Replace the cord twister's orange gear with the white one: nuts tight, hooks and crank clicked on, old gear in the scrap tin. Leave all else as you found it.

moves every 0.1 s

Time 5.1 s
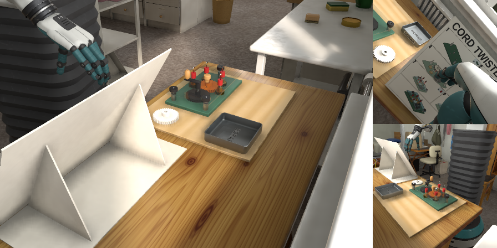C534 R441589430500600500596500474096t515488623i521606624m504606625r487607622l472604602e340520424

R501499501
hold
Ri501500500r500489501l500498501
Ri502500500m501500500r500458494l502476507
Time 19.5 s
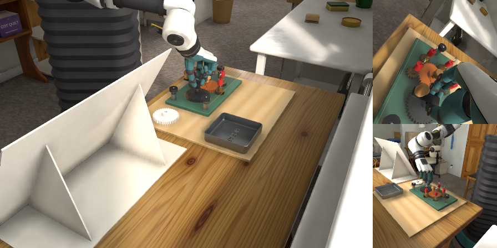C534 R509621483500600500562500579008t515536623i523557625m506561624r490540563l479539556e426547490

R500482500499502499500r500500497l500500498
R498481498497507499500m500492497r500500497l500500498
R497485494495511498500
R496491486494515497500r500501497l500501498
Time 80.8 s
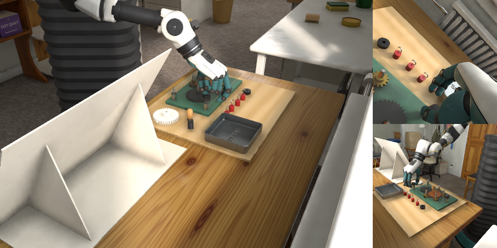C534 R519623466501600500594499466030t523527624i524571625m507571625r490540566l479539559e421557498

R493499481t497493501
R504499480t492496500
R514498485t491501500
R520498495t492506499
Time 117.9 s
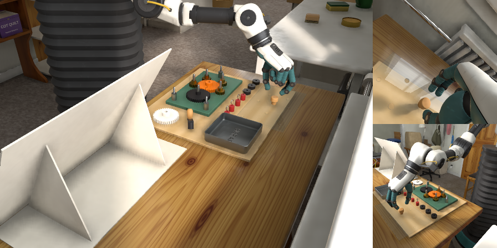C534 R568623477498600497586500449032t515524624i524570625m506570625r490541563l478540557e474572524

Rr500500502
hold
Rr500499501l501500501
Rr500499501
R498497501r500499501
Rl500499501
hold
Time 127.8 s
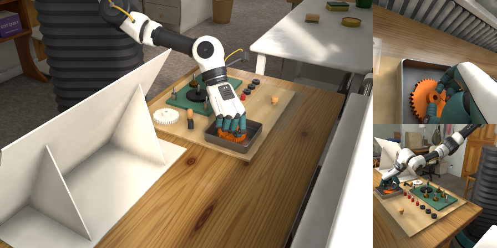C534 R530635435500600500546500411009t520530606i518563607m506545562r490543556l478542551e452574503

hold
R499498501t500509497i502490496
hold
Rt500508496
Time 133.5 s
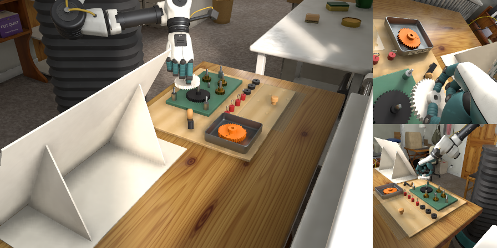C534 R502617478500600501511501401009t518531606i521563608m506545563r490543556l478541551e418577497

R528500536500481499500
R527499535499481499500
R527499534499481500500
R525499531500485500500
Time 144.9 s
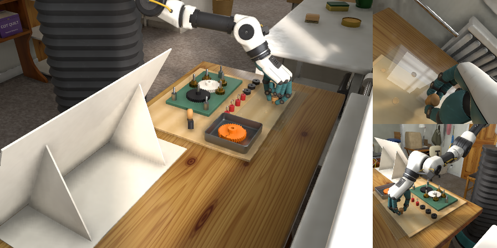C534 R568630477500600500586500450013t516533624i524561625m505559625r490540563l479539557e475571524

R499479501t501522491m500487494r500500497l501500498
R499473501498500501500t501522492m500488495r500500497l500500498
R499469501t500520493i498489496m500489495r500500497l500500498
R496467502498500501500t500517494i498491497m500490496r500500497l500500498
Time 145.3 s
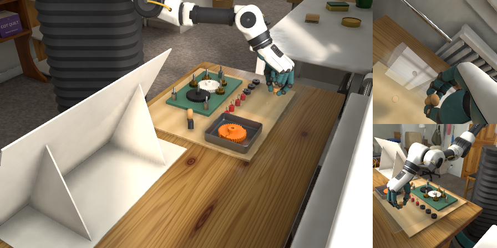C534 R568622477499600498586500450013t516532624i524561625m506559626r490540560l479540554e474572523

R490468504t499514496i498492498m500492497r500501497l500501498
R480477509499500501500t499512496i499493498m500493497l500501498
R470487513t499511497i499494498
R463495515t499510497i499495498m500494497r499501499l500501499
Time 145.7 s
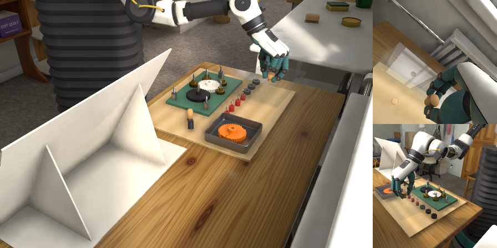C534 R561613479498600496586500450014t515531624i524561625m507559626r491541557l479541552e466577519

R460497516t499509498m499495498
R460498517t499510497r499502499
R460499517t500513496i499494498m500493497
R461499516t500515496
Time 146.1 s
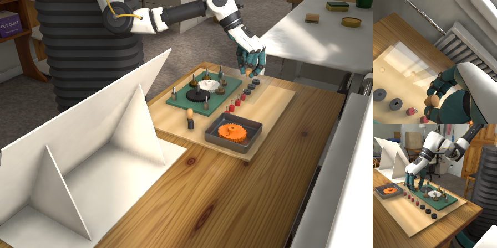C534 R546613485498600496586500449015t515531624i524560625m506559626r490542556l478542551e448584514

R461499516t501516495i498493498m500491496
R461499516
R460499517
R463499516t501515496i499493498
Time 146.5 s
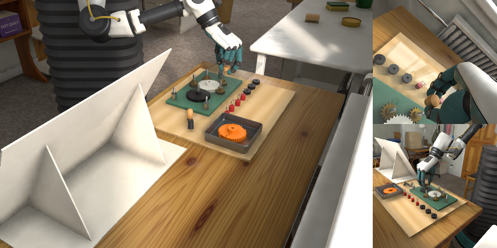C534 R530613492498600496586500449014t515531624i524561625m506559626r490543556l478542551e431585507

R465499515
R471502512t500514496m499492497
R481505508t500513496i499494498m499493497
R490505505t500511497i499495499m500494498
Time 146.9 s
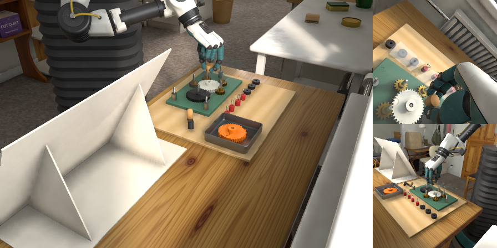C534 R518614496498600496586500450014t515531624i524561625m506559626r490543556l478542551e419582502

R496503503t500509498i499496499m500495498
Rt500508498
Rt500506498i499497499m500495498
Rt500505498m500496498r500500502l501499501
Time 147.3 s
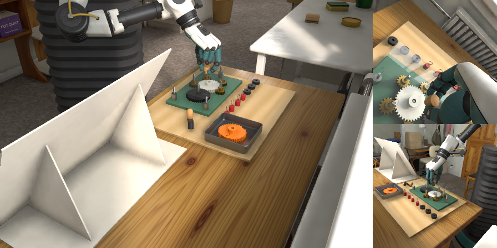C534 R517616497498600497586500450015t515530625i524561626m506560626r490543556l478542551e418582503

Ri499498499m500497498r500499503l501499502
Rt500507498m500496498r500499503l501499503
R501498501t501512497i499495498m500494497
Rt501519494i499491497m500490496
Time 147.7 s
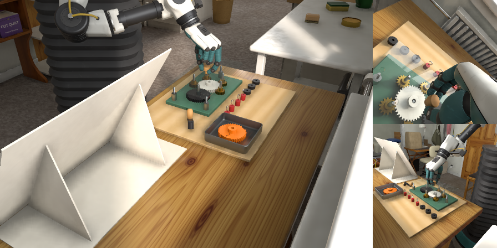C534 R517616496498600497586500450015t515530624i524561625m506559626r490542559l479541554e418582503

R501499501t503528489i498487495m499486493r500501499l500500499
Ri498487495r500501498l500501498
Rt502526490r500501497
Rt502524491i497487496l500501498
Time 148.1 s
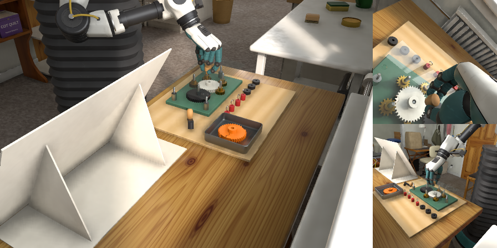C534 R518616496498600497586500450012t515532624i524560625m505558625r490543558l478541552e418582503

Rt502522492i497489496m501489494
R500497501499499500500t501519494i498490497m501490496
R500498501498497501500t501516494i499491497m501492496
R500498502498497501500t500514496i499493498m500493497r500501499
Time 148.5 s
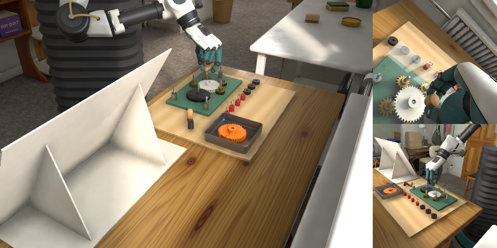C534 R518616496497600496587500451013t515532624i524561625m506559626r490543557l478542551e418583503

R500498502498497501500t500512497i498494498m500494497
R500497502498497501500t500511497
R500498501498496501500
R500498501t500510497i499495499m500495498
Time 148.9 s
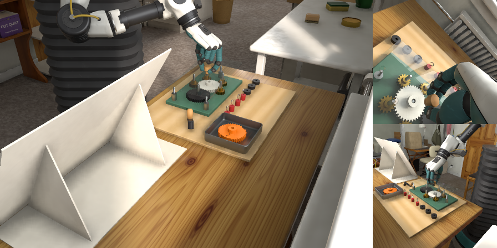C534 R518616497496600493589500455014t515531624i524561625m506559626r490543556l478542551e419583504

hold
Rt500511497i499494498
Rt500510497
Ri499495498
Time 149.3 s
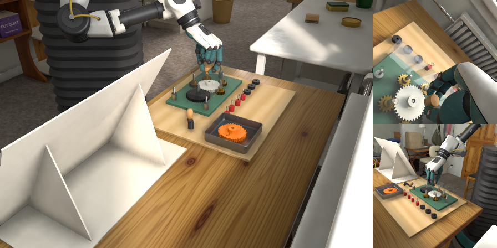C534 R518616496496600493590500456014t515531624i524561625m507559626r490543556l478542551e419583504

hold
R500498501499501501500t500512496i498494498m499494497
R500498501498503502500t500515496i498492498m499492497
R501498502498503502500t501516495m500491496
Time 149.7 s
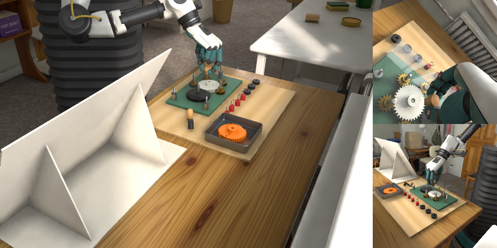C534 R518616496495600492589501454014t515531624i524561625m506559626r490543556l478542551e420584505

R501498502498503501500t501518494i498490497
Rt501516495i498492497m500492496
Rt501513496i499493498m499493497
Rt500511497i499494498m499494497
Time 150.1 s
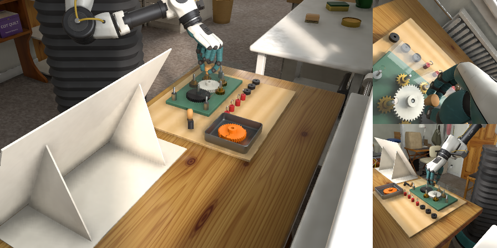C534 R518616496494599490588501452014t515531624i524561625m506559626r490543556l478542551e421586508

hold
Rt500510497
R500498501499499501500
R500499501
